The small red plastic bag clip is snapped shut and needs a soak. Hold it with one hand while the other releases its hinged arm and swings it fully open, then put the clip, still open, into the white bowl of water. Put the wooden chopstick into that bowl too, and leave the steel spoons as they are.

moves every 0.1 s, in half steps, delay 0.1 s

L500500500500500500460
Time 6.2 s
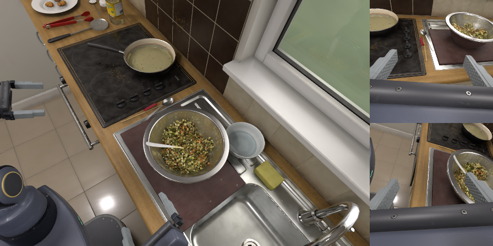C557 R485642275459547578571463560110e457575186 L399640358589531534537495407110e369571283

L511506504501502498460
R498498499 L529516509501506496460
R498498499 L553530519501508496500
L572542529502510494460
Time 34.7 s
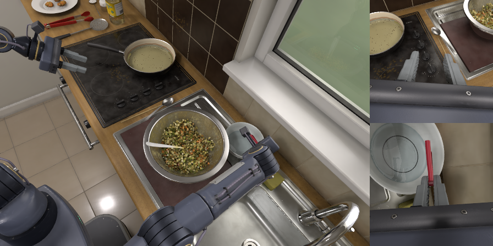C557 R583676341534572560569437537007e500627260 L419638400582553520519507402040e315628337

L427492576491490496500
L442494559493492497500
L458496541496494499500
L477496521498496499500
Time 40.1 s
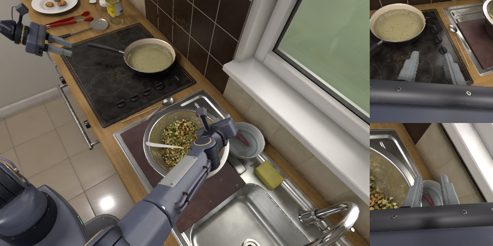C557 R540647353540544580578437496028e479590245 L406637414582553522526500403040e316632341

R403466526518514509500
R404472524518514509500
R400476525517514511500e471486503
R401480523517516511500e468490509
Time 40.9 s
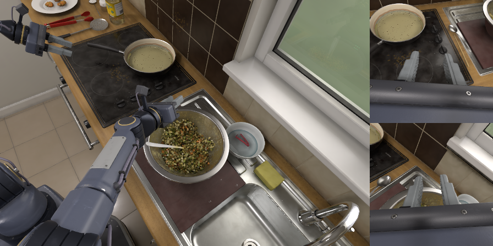C557 R498639365552534579582454465028e463584249 L406637414582553522526500403040e316632341

R405516522509520516500
R413532519506522517500
R415542518506522517500
R421542516508522518500
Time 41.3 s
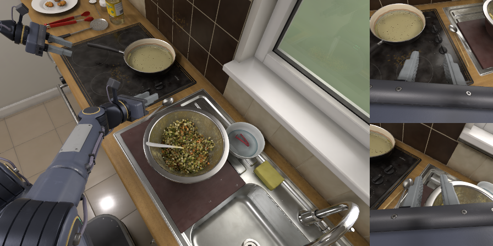C557 R479645370559536572580467451028e453588259 L406637414582553522526500403040e316632341

R423548515508522518500
R428556514505524519500
R432564514505524519500
R435570511505526519500
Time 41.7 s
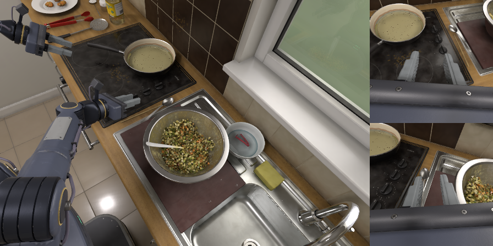C557 R464657374565542563574480436028e444596270 L406637414582553522526500403040e316632341

R441576509504526521500
R445582508504526521500
R450590506504528523500
R455592504502528522500
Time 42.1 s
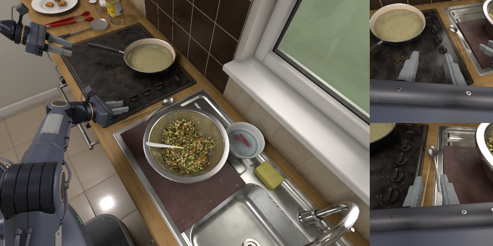C557 R452675376569551551562493422028e436610280 L406637414582553522526500403040e316632341

R467578502502522518500
R477560499501516513500
R488530497501508507500
hold
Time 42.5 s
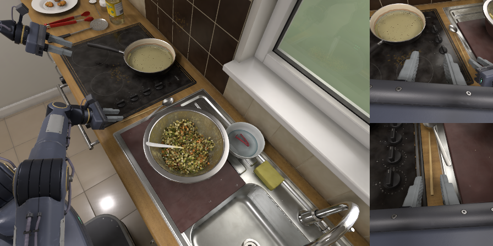C557 R447688377570558542552499415028e432621286 L406637414582553522526500403040e316632340

hold
hold
hold
hold
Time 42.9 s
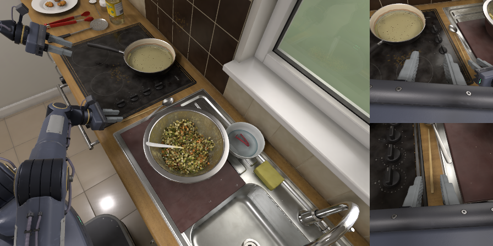C557 R447688377570558542552500415028e432621286 L406637414582553522526500403040e316632341

R500496500
hold
R501498498
hold
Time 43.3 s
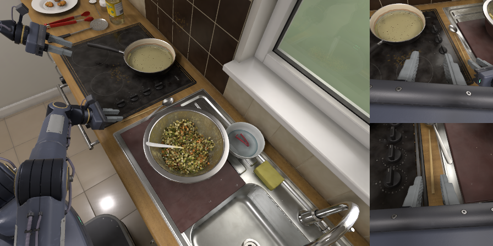C557 R447688377570558542552500415028e432621286 L406637414582553522526500403040e316632341

hold
hold
hold
R517514500500498500494
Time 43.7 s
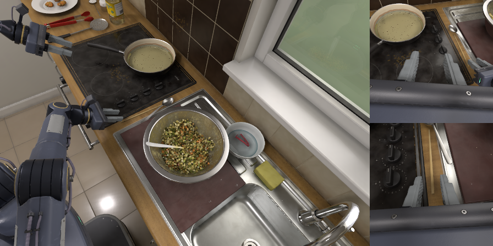C557 R447688377570558542552500415028e432621286 L406637414582553522526500403040e316632341

R534530507500496500500
R539536511
R532532513502498501500
R522526511
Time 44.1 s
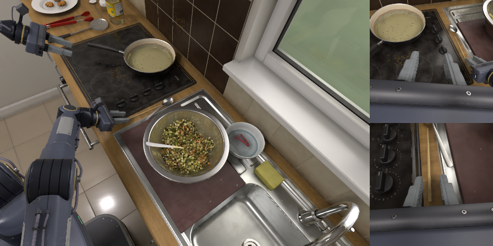C557 R454695380569558544554500416022e436625288 L406637414582553522526500403040e316632341

R513518505501498498495
R506514502
R506512500500500500500
R504508500
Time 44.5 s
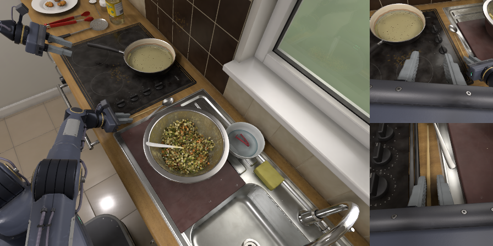C557 R456699381569557544554500416017e437628289 L406637414582553522526500403040e316632340

hold
hold
hold
hold
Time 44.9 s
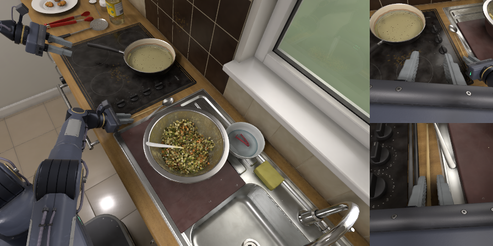C557 R456699381569557544554500416017e437629289 L406637414582553522526500403040e316632341

R499500497e491502501
hold
hold
hold
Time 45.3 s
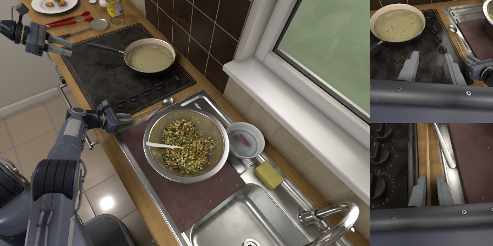C557 R456699381569557544554500416017e436628289 L406637414582553522526500403040e316632341

hold
hold
R497498497500500500493
hold
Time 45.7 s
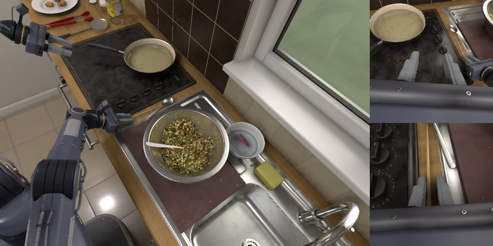C557 R456699381569557544554500416017e436628289 L406637414582553522526500403040e316632341

hold
R500496496
R501496496500500500497
hold
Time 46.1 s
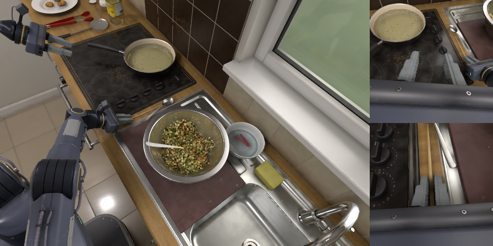C557 R456699381569557544554500416005e436628289 L406637414582553522526500403040e316632341

R499498497500500500497
R500498496
hold
R501498496500500500504
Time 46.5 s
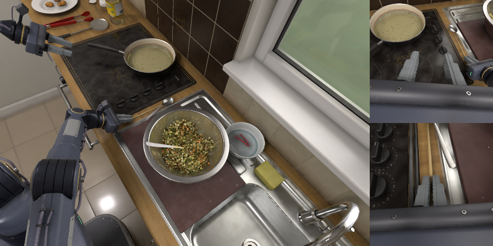C557 R456699381569557544554500416004e436628289 L406637414582553522526500403040e316632341

hold
R499498497
hold
R499498497
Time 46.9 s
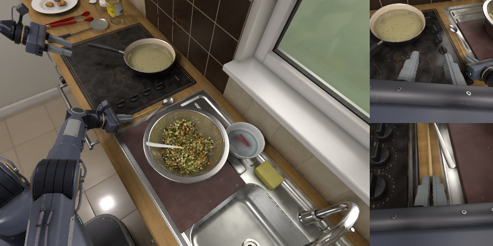C557 R456699381569557544554500416005e436628289 L406637414582553522526500403040e316632341

hold
hold
R494496493
R487494490
